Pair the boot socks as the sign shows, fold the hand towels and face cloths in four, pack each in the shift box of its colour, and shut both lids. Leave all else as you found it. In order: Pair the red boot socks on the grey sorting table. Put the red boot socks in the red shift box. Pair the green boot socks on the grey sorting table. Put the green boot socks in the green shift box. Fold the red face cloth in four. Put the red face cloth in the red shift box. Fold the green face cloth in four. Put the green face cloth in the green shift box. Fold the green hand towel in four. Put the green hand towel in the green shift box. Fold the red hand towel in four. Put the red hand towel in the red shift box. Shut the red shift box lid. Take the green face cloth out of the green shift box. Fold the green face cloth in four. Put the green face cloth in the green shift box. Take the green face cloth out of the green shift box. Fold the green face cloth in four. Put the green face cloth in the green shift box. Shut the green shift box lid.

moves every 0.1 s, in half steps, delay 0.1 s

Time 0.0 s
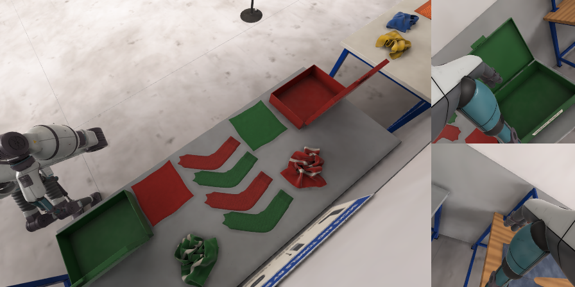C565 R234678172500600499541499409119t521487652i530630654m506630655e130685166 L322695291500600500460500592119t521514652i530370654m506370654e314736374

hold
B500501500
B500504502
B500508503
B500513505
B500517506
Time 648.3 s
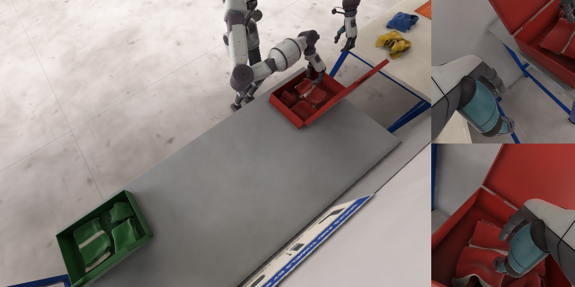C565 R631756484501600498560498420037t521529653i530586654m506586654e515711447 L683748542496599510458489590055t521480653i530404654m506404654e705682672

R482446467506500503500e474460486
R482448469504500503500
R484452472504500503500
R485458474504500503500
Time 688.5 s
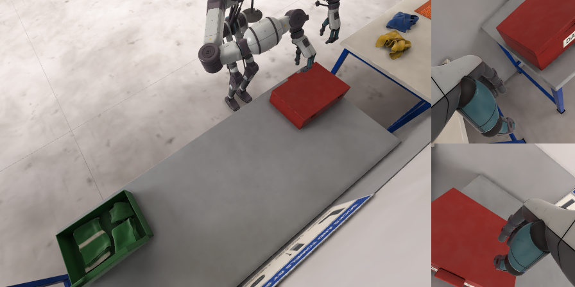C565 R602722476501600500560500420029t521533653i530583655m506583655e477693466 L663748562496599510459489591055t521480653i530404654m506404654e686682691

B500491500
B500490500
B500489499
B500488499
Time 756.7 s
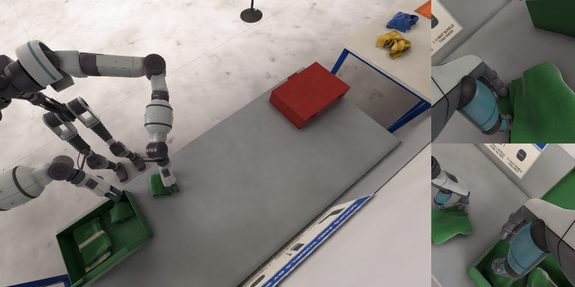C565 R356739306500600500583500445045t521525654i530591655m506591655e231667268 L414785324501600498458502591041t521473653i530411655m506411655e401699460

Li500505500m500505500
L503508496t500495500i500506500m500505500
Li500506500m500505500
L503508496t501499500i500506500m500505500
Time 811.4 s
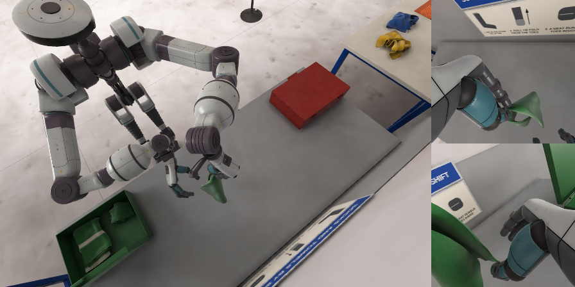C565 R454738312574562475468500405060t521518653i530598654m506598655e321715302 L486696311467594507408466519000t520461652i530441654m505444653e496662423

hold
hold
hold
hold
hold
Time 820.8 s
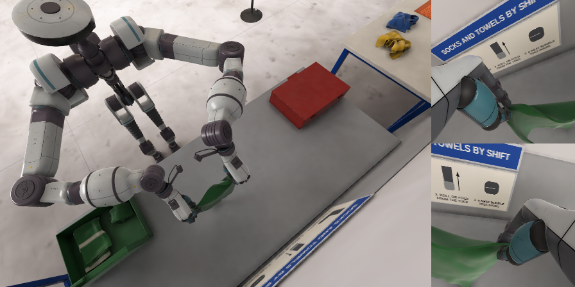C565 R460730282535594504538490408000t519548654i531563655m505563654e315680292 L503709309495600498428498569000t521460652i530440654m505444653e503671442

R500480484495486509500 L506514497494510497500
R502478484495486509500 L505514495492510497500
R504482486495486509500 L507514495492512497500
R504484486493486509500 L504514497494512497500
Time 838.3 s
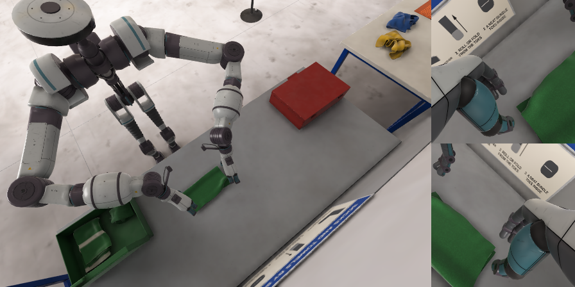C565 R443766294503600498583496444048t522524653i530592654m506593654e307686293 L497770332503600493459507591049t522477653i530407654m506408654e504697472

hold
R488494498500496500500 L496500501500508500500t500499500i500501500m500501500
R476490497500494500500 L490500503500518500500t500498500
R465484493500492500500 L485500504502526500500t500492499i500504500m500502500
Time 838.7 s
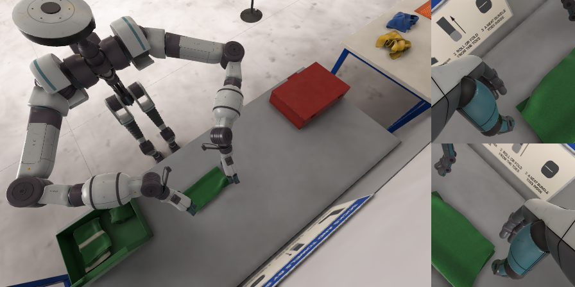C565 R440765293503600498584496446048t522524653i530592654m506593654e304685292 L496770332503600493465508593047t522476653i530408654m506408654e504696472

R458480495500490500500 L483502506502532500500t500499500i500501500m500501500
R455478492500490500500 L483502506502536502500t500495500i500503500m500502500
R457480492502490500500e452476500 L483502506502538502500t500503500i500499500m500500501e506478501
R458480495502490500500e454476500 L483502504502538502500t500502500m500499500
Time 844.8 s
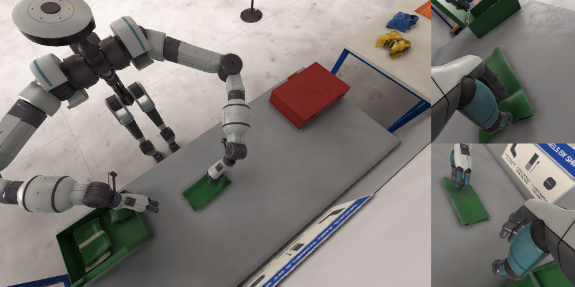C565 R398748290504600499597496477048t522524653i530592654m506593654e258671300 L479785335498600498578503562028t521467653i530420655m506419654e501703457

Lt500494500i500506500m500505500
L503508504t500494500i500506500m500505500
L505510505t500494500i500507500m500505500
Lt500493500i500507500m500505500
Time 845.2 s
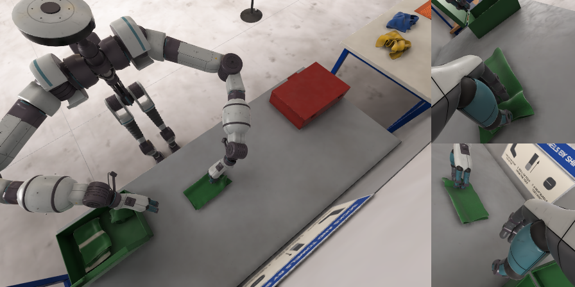C565 R398748290504600499597496477048t522524653i530592654m506593654e258671300 L480785336498600498578503562017t521463654i530426656m506424655e501703458

L505508505t500492499i500508499m500506500
Lt500497499i500503499m500506500
L505510505m500506500
L505510505t501495499i500506498m500502499
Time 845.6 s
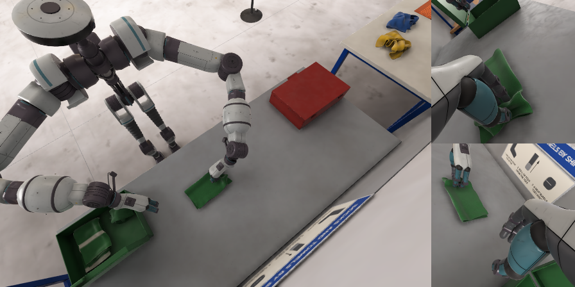C565 R398748290504600499597496477048t522524653i530592654m506593654e258671300 L480784336498600498578503562013t520461654i530428656m506429655e501703458

Lt502484496i499513496m500504497
Lt504472491i499521492m501507495
L504508503t505466487i499524490m501510495
hold
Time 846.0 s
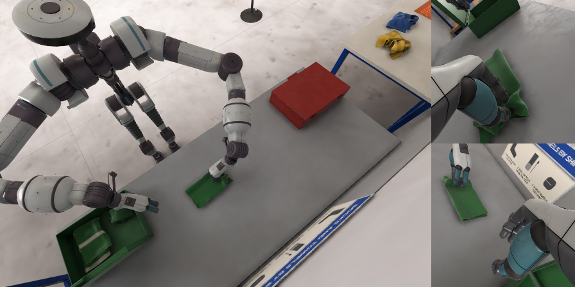C565 R398748290504600499597496477048t522524653i530592654m506593654e258671300 L480785336498600498578503562005t520456653i530432655m506430654e501703458

L502508502
Li491516493m500510496
L502508502t503468487
Lm500511496
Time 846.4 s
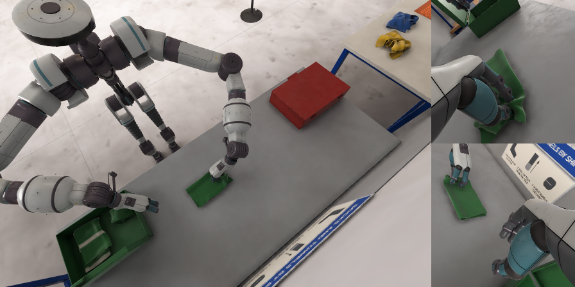C565 R398748290504600499597496477048t522524653i530592654m506593654e259671300 L481785337498600498578503562002t520456653i534436654m506430654e501703458

Li497519491
Lt508468487i499520491m501511495
hold
L500502498502500498500m501511495
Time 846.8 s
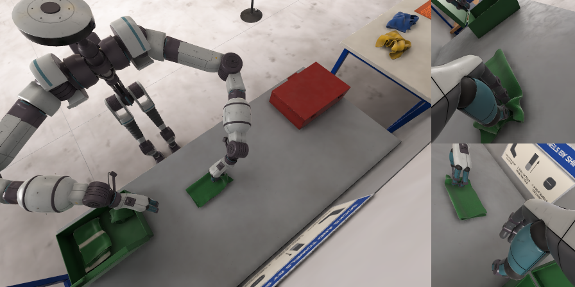C565 R398748290504600499597496477048t522524653i530592654m506593654e258671300 L481785337498600498578503562002t517456653i530436654m505431654e501703458

L499494496504500497500
L493484491507500493500
L489474489507500491500t509467487i501520491
L485470488507500491500
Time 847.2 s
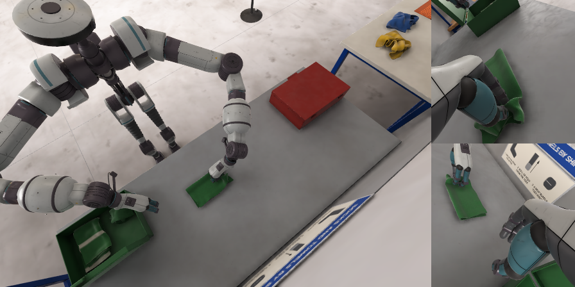C565 R399748290504600499597496477048t522524653i530592654m506593654e258671300 L480782335502600502578498562002t516456653i528436654m505431655e502700455

L483472488507500491500
L484472486505500493500
L482476485505500493500
L480478485505500493500
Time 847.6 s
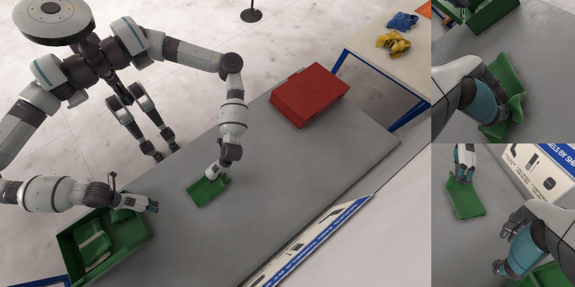C565 R398748290504600499597496477048t522524653i530592654m506593654e258671300 L477776333507600506578490562002t517456653i530437654m505431654e502696451

L478478483505500495500e500478472
L480478481505500495500
L478482481505500495500
L476484481505500493500
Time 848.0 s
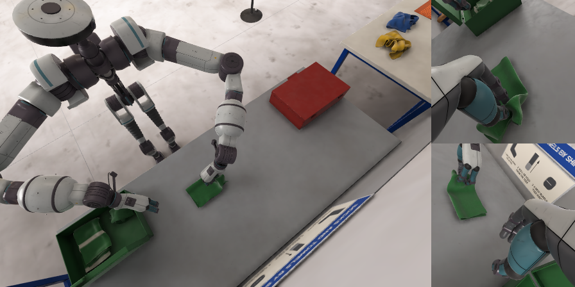C565 R398748290504600499597496477048t522524653i530592654m506593654e258671300 L472772329512599510577485561002t517456653i530437654m505431654e501692445

L476486481505500493500
L475486478505500495500
L475490478505500495500
L476494481505500495500m501511495
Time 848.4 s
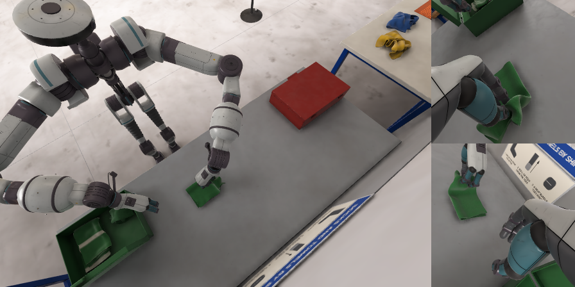C565 R398748290504600499597496477048t522524653i530592654m506593654e258671300 L468768325516598513576479561002t517456653i530437654m505432654e500690438

L480494483505500495500
L485496488
L489496491500502498500e496490485
L494500497500500498500
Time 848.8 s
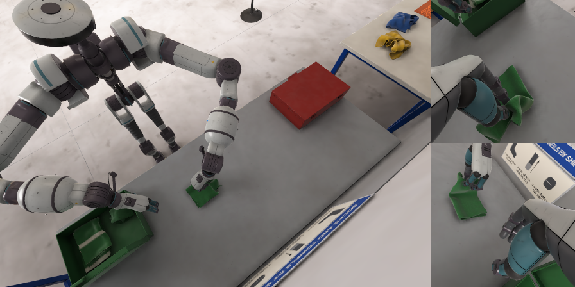C565 R398748290504600499597496477048t522524653i530592654m506593654e258671300 L464768322519597516576475560002t517457653i530437654m505432654e498689433

hold
hold
L500500500
hold
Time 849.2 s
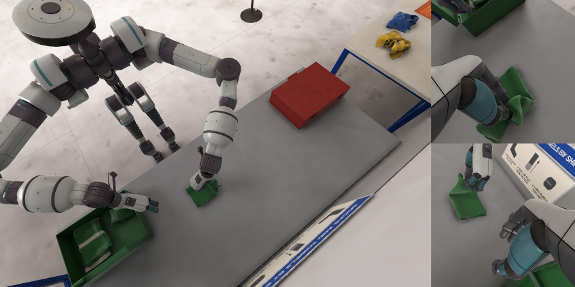C565 R398748290504600499597496477048t522524653i530592654m506593654e258671300 L463767322520597516576474560002t517457653i530437654m505432654e498688433

hold
L495500495
L489500491
L482502485502502498500
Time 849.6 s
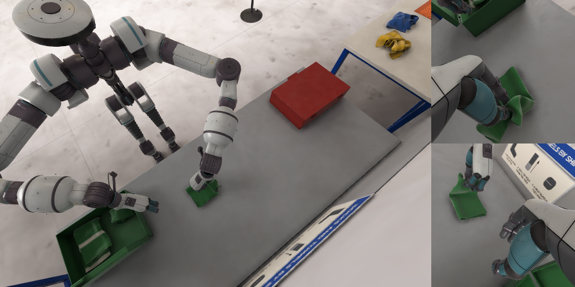C565 R398748290504600499597496477048t522524653i530592654m506593654e258671300 L462767321520597516576475560002t517457653i530437654m505432654e498688432

L478502483
L476500481502500498500
L478500481
L476504481500500498500
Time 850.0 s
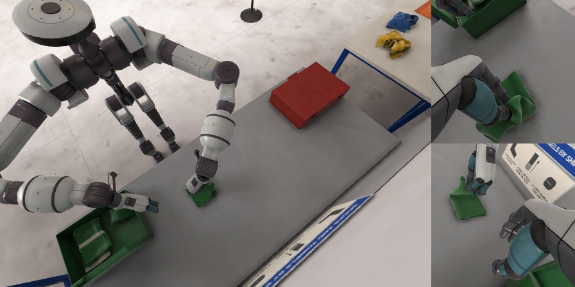C565 R398748290504600499597496477048t522524653i530592654m506593654e258671300 L458767317521596517576473560002t517457653i530437654m505432654e496689427

L478506483
L478510483e489500478
L478512483e489500478
L480514483
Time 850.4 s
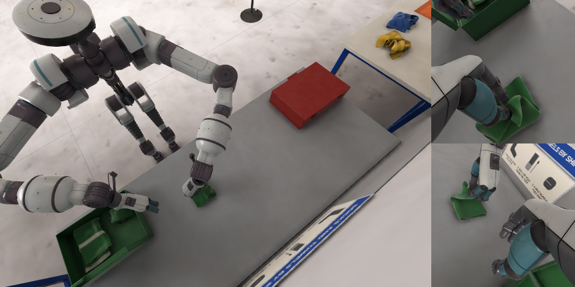C565 R398748290504600499597496477048t522524653i530592654m506593654e259671300 L453769314521596518575472559002t517457653i530437654m505432654e493689422

L482516485498500502500
L484518486496500503500
L485520488496500503500
L485522488495500505500
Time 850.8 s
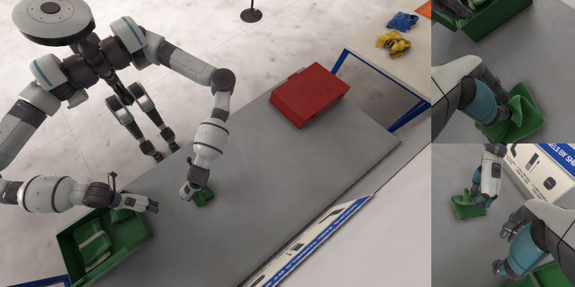C565 R398748290504600499597496477048t522524653i530592654m506593654e259671300 L449773310520597516576475560002t517457653i530437654m505432654e491692420

L487522488495500505500
L491524493495502505500
L495520495495502505500
L496516497495500505500
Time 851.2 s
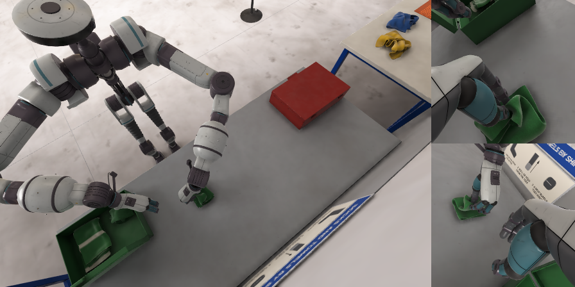C565 R398748290504600499597496477048t522524653i530592654m506593654e258671300 L447778308516598513577479560002t517456653i530437654m505432654e490697420

L496512497
L498506498498500502500
hold
Li498520491
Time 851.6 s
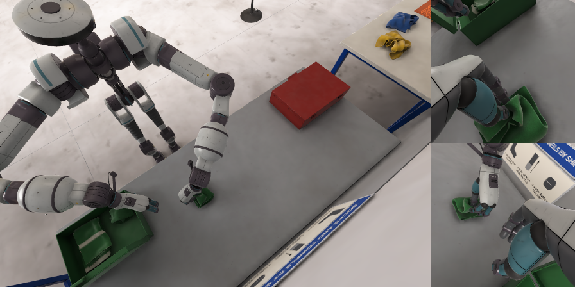C565 R398748290504600499597496477048t522524653i530592654m506593654e258671300 L446779307514598511577482561002t517456653i530437654m505432654e490699420

hold
hold
Lt507465486m502511495
hold
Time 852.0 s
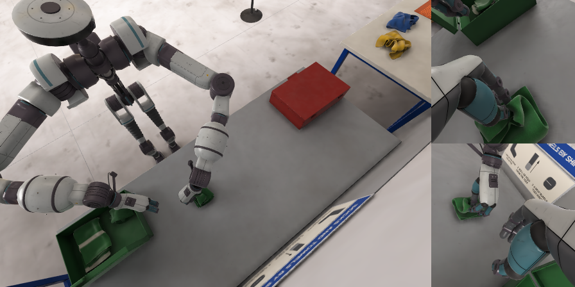C565 R398748290504600499597496477048t522524653i530592654m506593654e258671300 L446779307514598511577482561001t519457653i533438654m505432654e490699420

L500502502
hold
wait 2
L504498503
L507494507500500502500
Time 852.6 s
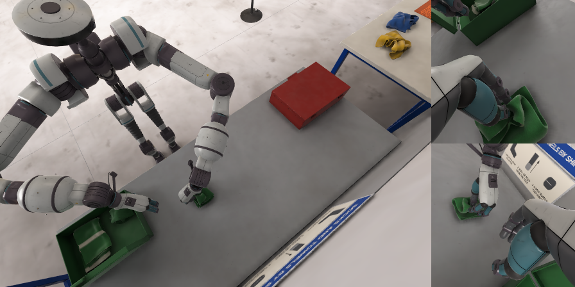C565 R398748290504600499597496477048t522524653i530592654m506593654e258671300 L446780308514598511577482561001t519456653i533438654m506432655e490699421

L511490509
L513490512498500502500e512492516
L514494514498500502500e512492520
L516498516498500502500e510498519
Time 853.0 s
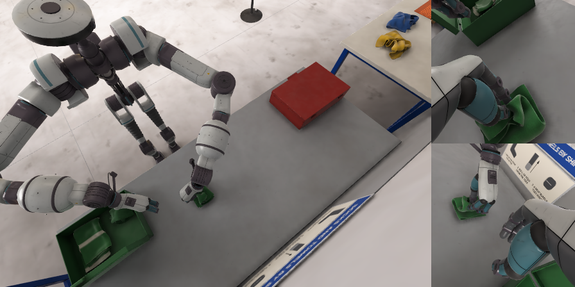C565 R398749290504600499597496477048t522524653i530592654m506593654e258671300 L449778310513599510578484561001t519456653i533438654m506432655e493697424

L515500512
L513504512500500502500
L509504507
L507502505500500502500
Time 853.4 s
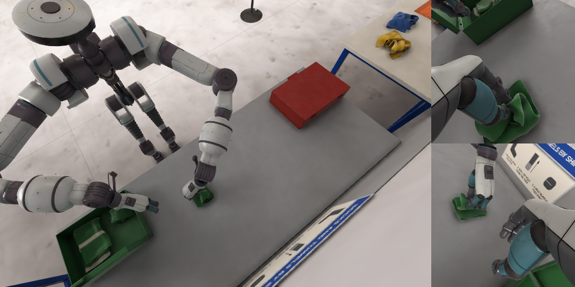C565 R398748290504600499597496477048t522524653i530592654m506593654e258671300 L451778313511599509578486561001t519456653i533438654m506432655e494698428

hold
L502502502
hold
hold
hold
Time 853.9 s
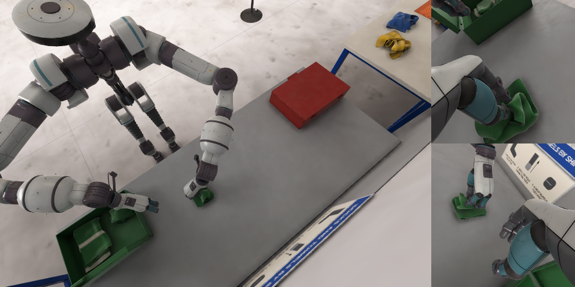C565 R398748290504600499597496477048t522524653i530592654m506593654e258671300 L452778313511599509578486561001t519456653i534438654m506432655e494698428

L504496503
L507488505
L511482509
L513478512
L515476512
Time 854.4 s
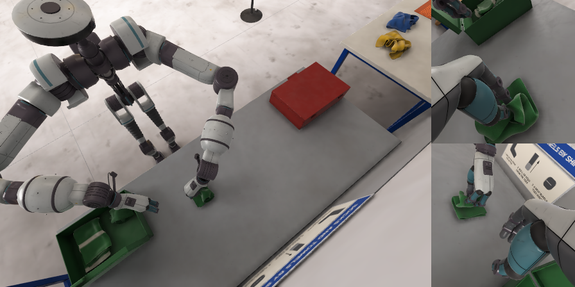C565 R398748290504600499597496477048t522524653i530592654m506593654e258671300 L454775315511599509578486561001t519456653i534438654m506432655e495697431

L515476512
L517478512500500502500
L517480512497500504500
L519480513497500506500e511490522
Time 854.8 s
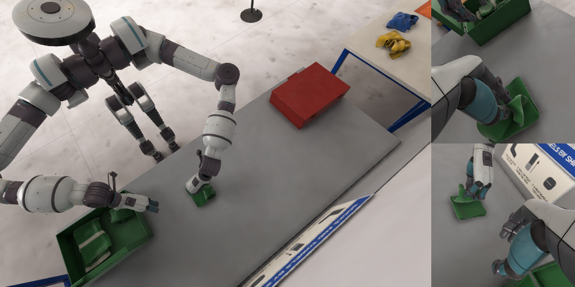C565 R398748290504600499597496477048t522524653i530592654m506593654e258671300 L457770317510599508578487562001t519456653i534438654m506432655e497695435

L520482515
L522484517497500504500
L520492519495500505500
L524494519495500507500
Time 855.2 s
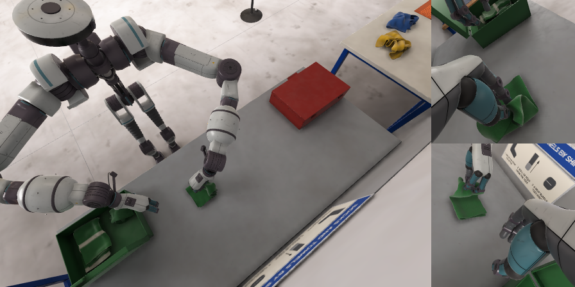C565 R398748290504600499597496477048t522524653i530592654m506593654e258671300 L461767320507600506578491562001t519456653i534438654m506432655e500694440

L524496519495500507500i495519491
L524498517495500507500
L518500515497500508500
L515500510497500504500
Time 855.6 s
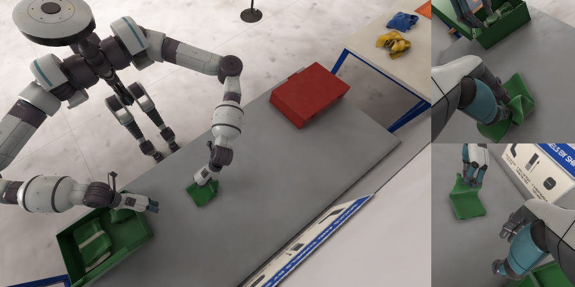C565 R399748290504600499597496477048t522524653i530592654m506593654e258671300 L466766324502600501578498562001t518456653i531437654m506432655e501696447

L509500507498500502500
L503500504
hold
hold
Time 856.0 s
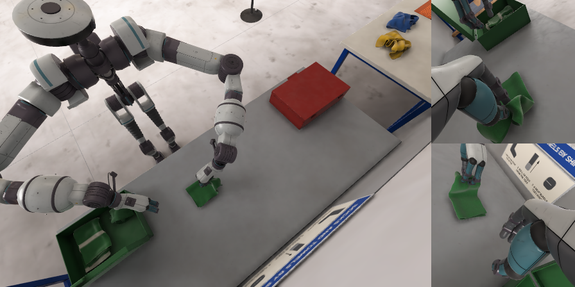C565 R398748290504600499597496477048t522524653i530592654m506593654e258671300 L467766326500600500578500562001t518456653i531437654m506432655e501696449

hold
L506502503
L513502508500500502500
L520504515497500504500
L522506519e505500523
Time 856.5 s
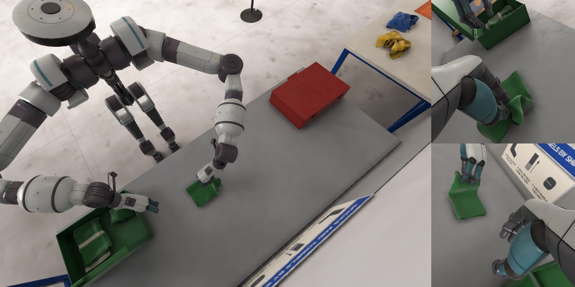C565 R398748290504600499597496477048t522524653i530592654m506593654e258671300 L469766327499600500578500562001t518456653i531437654m506432655e502697451

L524508519498500502500e505498523
L524508517497502504500e503502521
L524512519
L524512519498500502500
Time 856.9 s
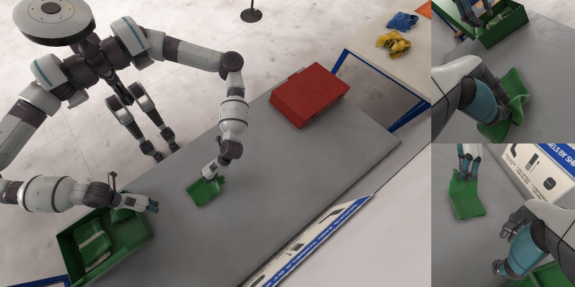C565 R398748290504600499597496477048t522524653i530592654m506593654e258671300 L474768331497600498578504562001t518456653i531437655m506432655e502698455

L524512517498500502500
L522514517497500504500
L520512515
L517512512498500502500
